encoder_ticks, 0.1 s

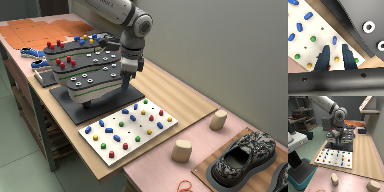R joints -18 39 82 5 63 37, 623 200 136, -11 4 -99, 36 93 0, 24. Torso joints 465. Camera 407 -384 558, 36 72 -59, 92 -39 9
1843,2494,2986,2103,2770,2468,24,465

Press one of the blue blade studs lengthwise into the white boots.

1859,2537,2997,2121,2721,2528,23,465
